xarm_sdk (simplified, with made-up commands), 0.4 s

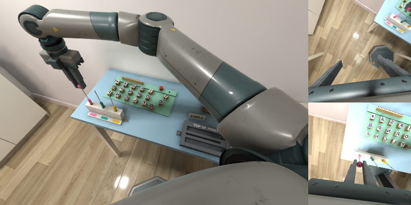R 629 147 215, 0 0 -100, -54 -84 0, 20. L 424 458 389, 0 0 -100, 0 -100 0, 128. Base. Camera 126 -22 633, 56 -21 -80, -35 -94 0
right.set_servo_cartesian([629.2, 147.4, 214.9, 179.9, -0.1, -33.0])
right.set_gripper_position(132)
left.set_servo_cartesian([423.8, 458.2, 389.4, 180.0, 0.1, 0.1])
left.set_gripper_position(850)
base.move(0.0, 0.0, 0.0)

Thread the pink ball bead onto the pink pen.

right.set_servo_cartesian([628.7, 147.6, 170.3, 179.9, 0.0, -33.0])
right.set_gripper_position(101)
left.set_servo_cartesian([423.8, 458.3, 389.3, 180.0, 0.0, 0.0])
base.move(0.1, 0.1, 0.0)
